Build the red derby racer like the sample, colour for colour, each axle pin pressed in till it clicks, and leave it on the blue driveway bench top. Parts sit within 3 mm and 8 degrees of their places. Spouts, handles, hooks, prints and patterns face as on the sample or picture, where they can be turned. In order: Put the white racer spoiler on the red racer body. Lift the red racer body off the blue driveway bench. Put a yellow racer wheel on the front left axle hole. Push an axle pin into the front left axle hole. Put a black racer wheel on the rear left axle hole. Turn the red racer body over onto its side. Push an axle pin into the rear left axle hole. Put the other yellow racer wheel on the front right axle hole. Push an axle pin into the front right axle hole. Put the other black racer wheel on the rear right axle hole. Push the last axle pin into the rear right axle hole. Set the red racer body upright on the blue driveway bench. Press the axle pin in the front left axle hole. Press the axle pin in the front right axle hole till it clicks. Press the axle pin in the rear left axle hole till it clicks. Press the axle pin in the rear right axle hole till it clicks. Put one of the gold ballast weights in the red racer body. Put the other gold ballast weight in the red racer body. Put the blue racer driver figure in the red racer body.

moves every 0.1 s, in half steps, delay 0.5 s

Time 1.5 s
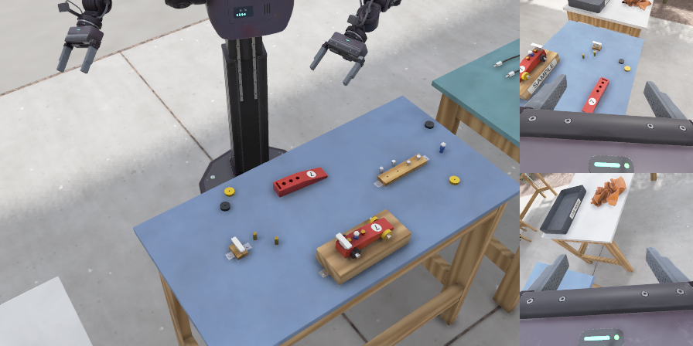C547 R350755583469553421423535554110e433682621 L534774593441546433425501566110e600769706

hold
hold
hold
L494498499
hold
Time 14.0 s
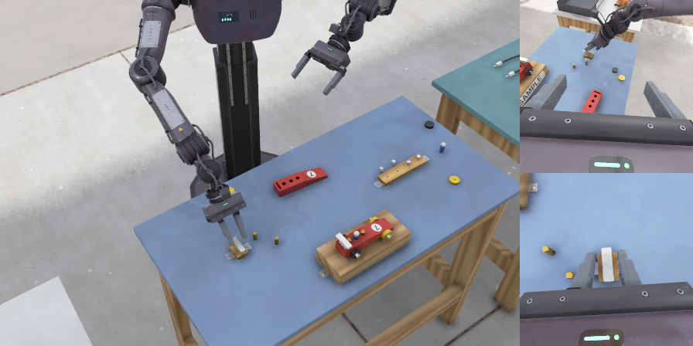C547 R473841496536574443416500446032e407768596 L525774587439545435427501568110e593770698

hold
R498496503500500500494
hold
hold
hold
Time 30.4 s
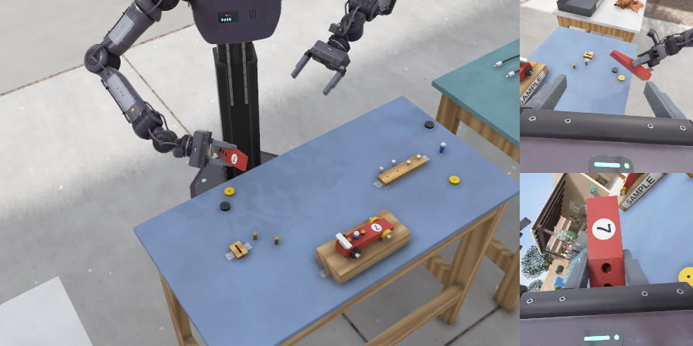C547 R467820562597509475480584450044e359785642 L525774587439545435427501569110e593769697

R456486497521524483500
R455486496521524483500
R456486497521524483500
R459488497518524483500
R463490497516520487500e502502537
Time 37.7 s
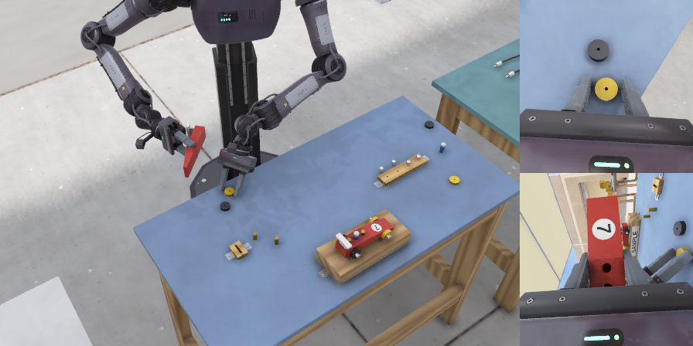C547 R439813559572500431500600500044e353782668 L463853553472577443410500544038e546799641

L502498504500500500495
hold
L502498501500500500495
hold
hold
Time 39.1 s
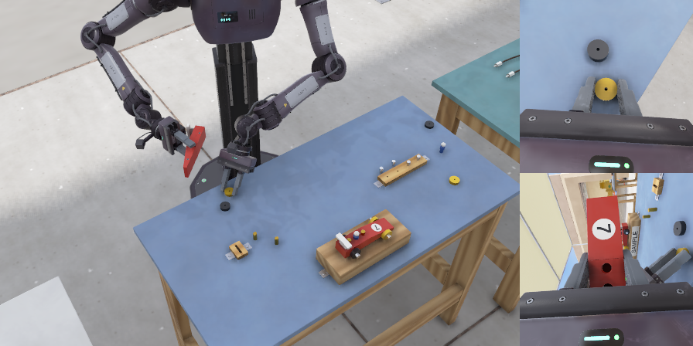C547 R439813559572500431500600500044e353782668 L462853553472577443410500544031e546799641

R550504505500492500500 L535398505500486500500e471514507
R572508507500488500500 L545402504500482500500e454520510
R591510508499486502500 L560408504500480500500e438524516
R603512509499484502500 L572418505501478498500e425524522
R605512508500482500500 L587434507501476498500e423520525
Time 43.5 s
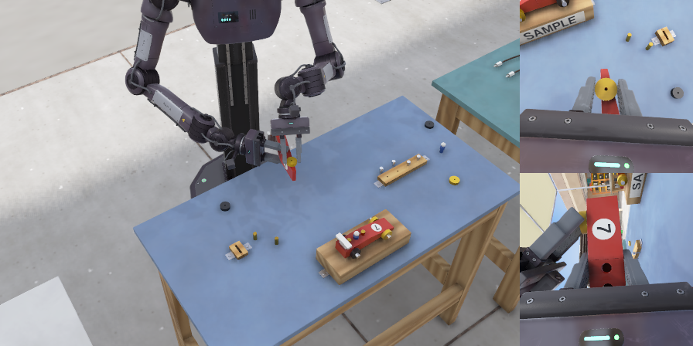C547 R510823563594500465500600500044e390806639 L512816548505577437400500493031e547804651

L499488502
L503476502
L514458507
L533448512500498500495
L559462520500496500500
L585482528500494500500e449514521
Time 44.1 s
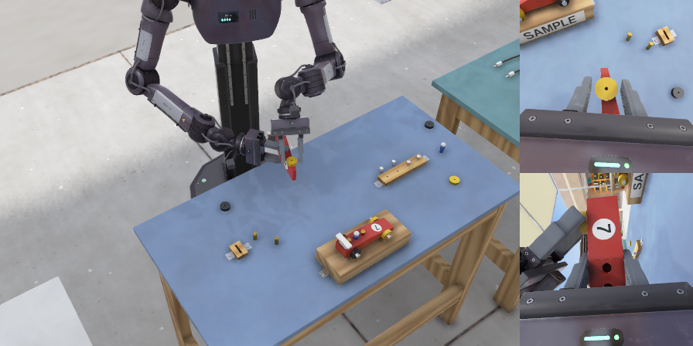C547 R510823563594500465500600500044e390806639 L512815548505578437400500493041e546805651

L597498531500494500500e466512525
L597506531500494500500e480508523
L595510530501494498495e487504515
L595514530501494498500
L595518530500494500495
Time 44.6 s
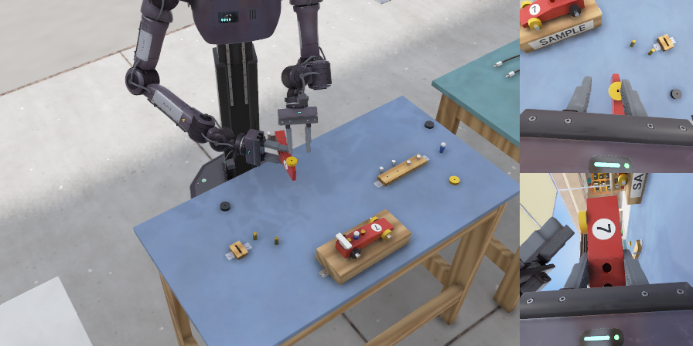C547 R509823563594500465500600500044e390806639 L522806551505577437400500491041e527809653

L594522529502494501500
L589528529503492499500
L588536527501494498500
L583548527500494500500
L574558526500494500500
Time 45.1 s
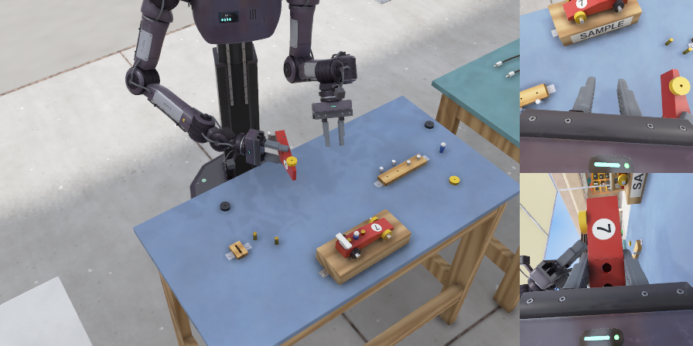C547 R510823563594500465500600500044e390806639 L549809559508578438401499486026e521810656

L562568522500496500500
L551576517500496500500
L534574513e545498566
L520564509500498500500e524498547
L508546506e514498529
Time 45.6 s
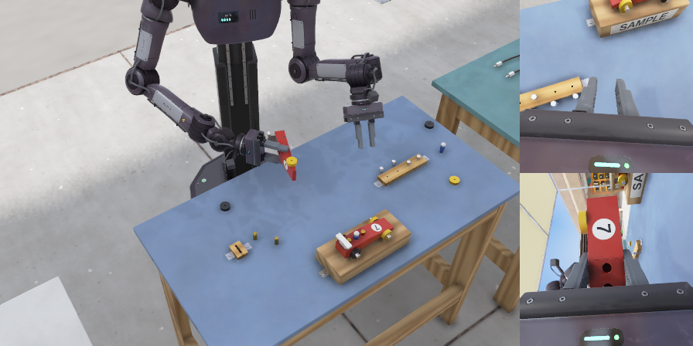C547 R510823563594500465500600500044e390806639 L574821566512579440402499480026e535812665

L502528504e509498516
L499510502498498499500e504500508
hold
hold
hold
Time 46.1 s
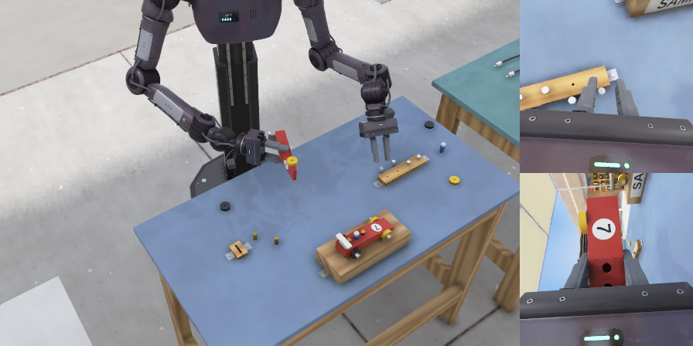C547 R510823563594500465500600500044e390806639 L585840570513579440403499477026e546812681

L499498502
hold
L499502502501502498500
L498510499
L500516500
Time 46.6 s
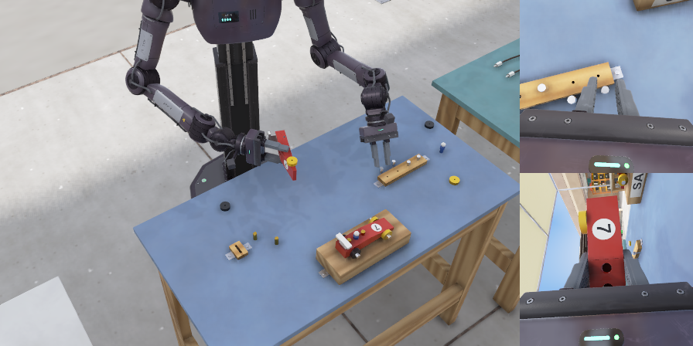C547 R510823563594500465500600500044e390806639 L585843570514579440403499477026e546812682

L501520503
L499514502
hold
hold
L498498503500500500474
hold
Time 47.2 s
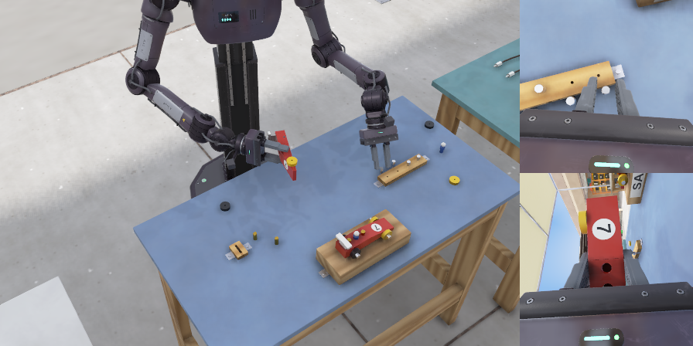C547 R510823563594500465500600500044e390806639 L586846569514579440403500477026e548812683

hold
hold
hold
hold
hold
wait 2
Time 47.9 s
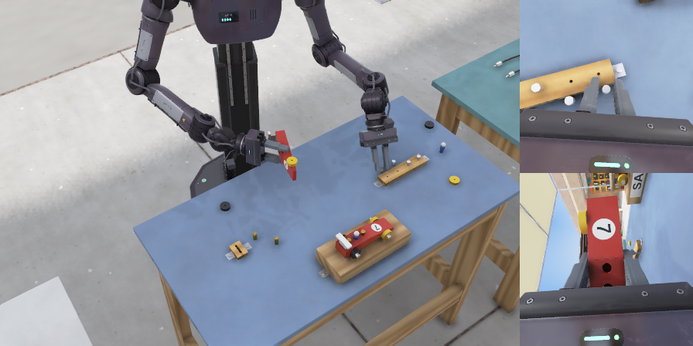C547 R510823563594500465500600500044e390806639 L586847569514579440403500477011e548812684

L497498501
L496498499
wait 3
L499486502
L499474502
L499460502e490502479
L493448500e485502468
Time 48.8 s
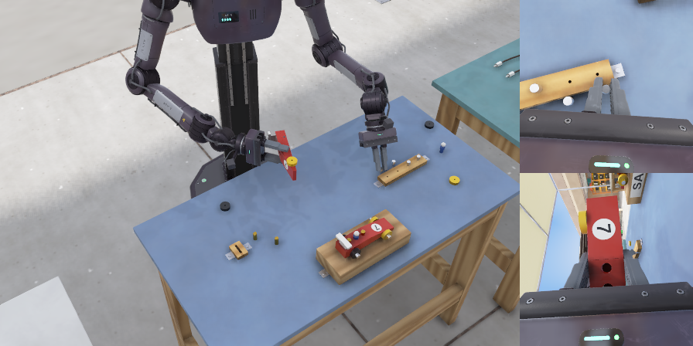C547 R510823563594500465500600500044e390806639 L585847569514579440403500478011e548812683

L476444496e481502468
L455446492501502498500e476504467
L431448488500504500500
L416450485500506500500
L409452485500506500500
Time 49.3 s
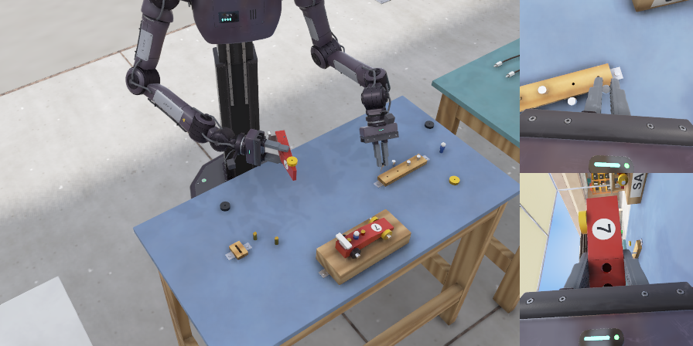C547 R510823563594500465500600500044e390806639 L585839569514579440403500478011e546812680

L407454484500506500500
L407456484500506500500
L410456483500506500500
L410456483500506500500
R499498502 L407456484500506500500
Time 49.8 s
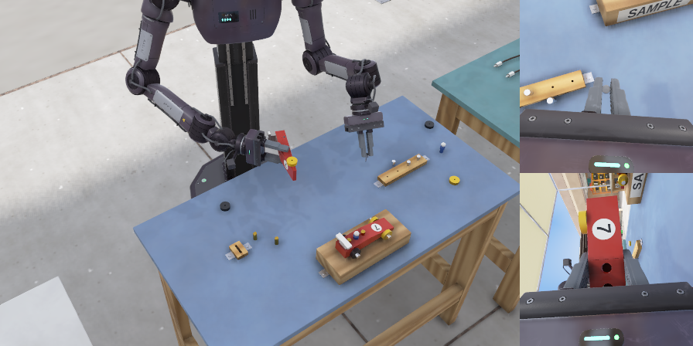C547 R510823563594500465500600500044e390806639 L566825565512579440402500481011e537813672

L407456484499506502500e477494473
L409458485499506502500e481492471
L409460485500506500500e486490467
L412462484500506500500e490488462
L421472485e495486465
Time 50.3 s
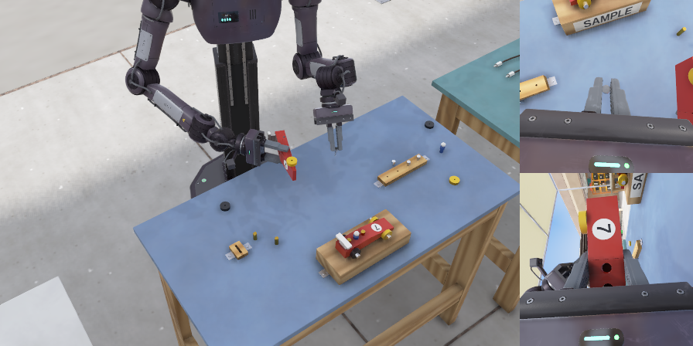C547 R510823563594500465500600500044e390806639 L541814560509579440401501487011e528813664

L435482490500504500500e502488472
L462500496e511496488
L486514500e518500498
L499512502e513500502
Le506498499
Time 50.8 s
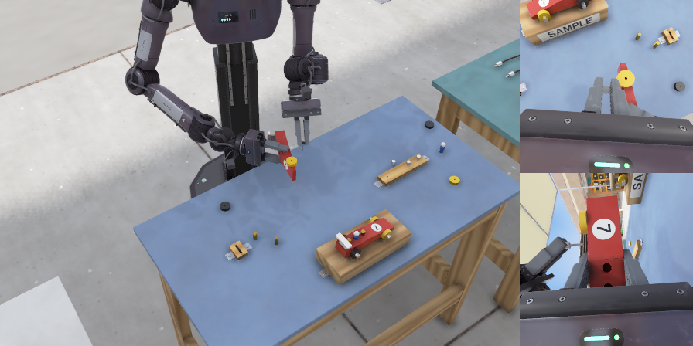C547 R510823563594500465500600500044e390806639 L516803555506579439400500491011e524810656

hold
hold
hold
hold
hold
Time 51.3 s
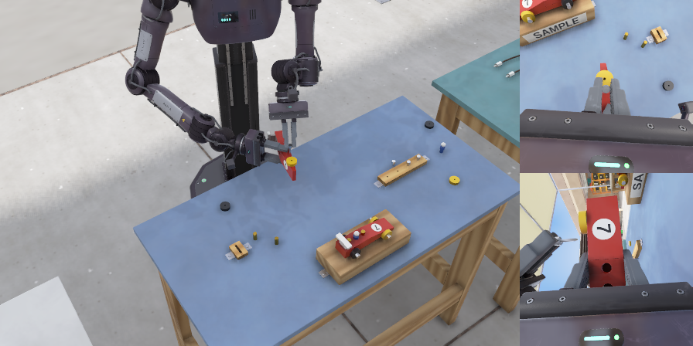C547 R510823563594500465500600500044e390806639 L511805554505579439400500493011e527809655

L502498504
hold
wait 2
L502500494
L504500483
L504500476
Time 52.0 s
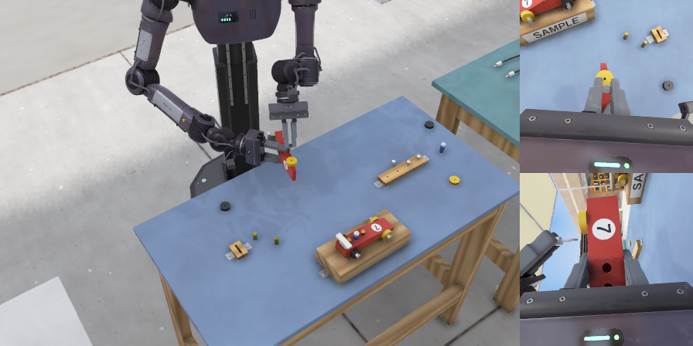C547 R510823563594500465500600500044e390806639 L511805554505579439400500493011e527809655

L502500472
L501504484
L502506497
L501508503
L499508504
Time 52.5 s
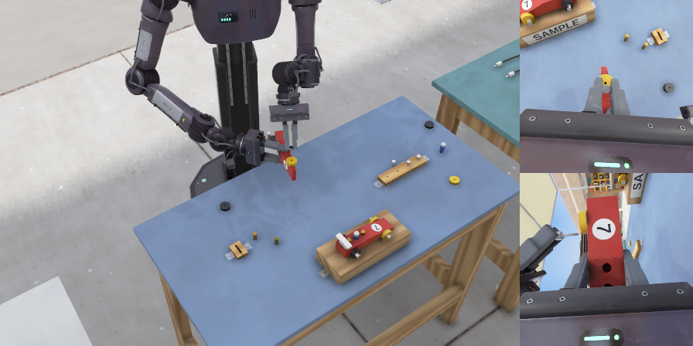C547 R510823563594500465500600500044e390806639 L512805550505579439400500493011e528808652

L499510504
L501512503
L502510501
L501508503
hold
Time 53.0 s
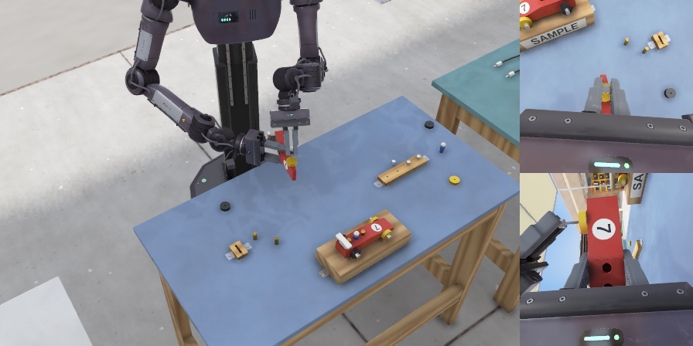C547 R510823563594500465500600500044e390806639 L512807548505579439400500493011e532807651

L499500502
hold
hold
L501506503
L501512503
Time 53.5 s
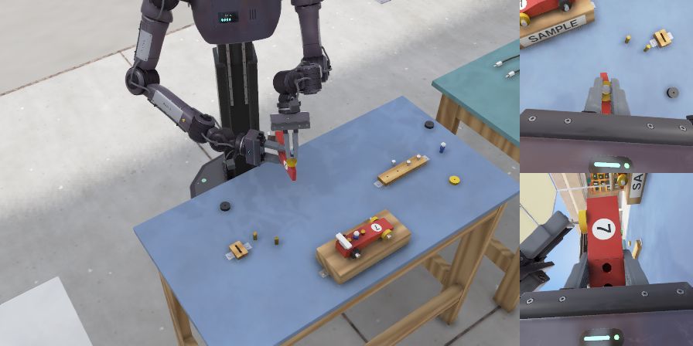C547 R510823563594500465500600500044e390806639 L512810548505579439400500493011e535808652

L501518503
L501524503
L501528503
L501528503
L501530503
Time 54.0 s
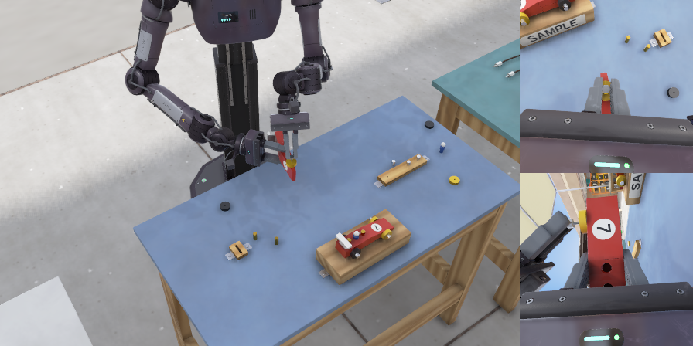C547 R510823563594501465499600501044e390806639 L512811548505579439400500493011e536807652

L501534503
L501536503
L502534501
L502532501
L502526504
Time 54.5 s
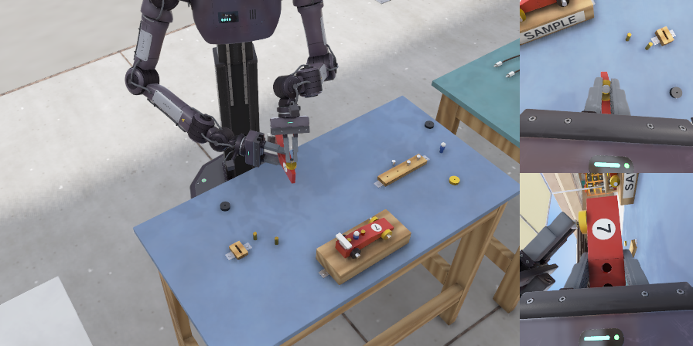C547 R509826563593505464497600505044e390806639 L512815548505578438400500493011e542807653

L502518504
L501510503
L501496503
L501484503
L501484503
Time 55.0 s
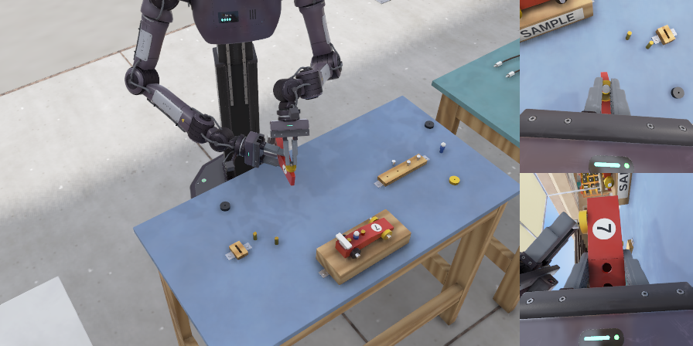C547 R509827563593507464495600507044e390806639 L512817548504578438400500492011e545806654

L501490503
L501496503
hold
L499502504502500501500
hold
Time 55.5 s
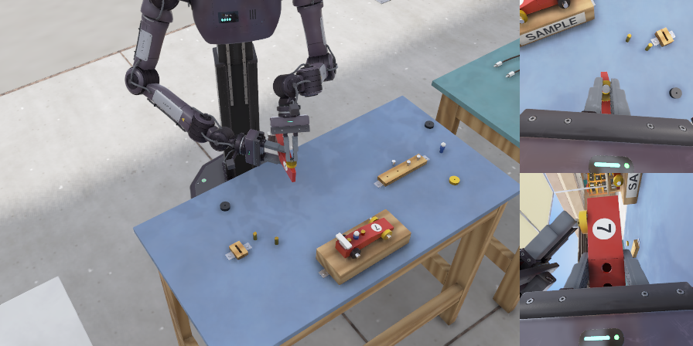C547 R510823563593501465499600501044e390806639 L512812548505579438400501492011e539807652

L498502503
L498508503
L498516503
L499522502
L501528503
L501532503
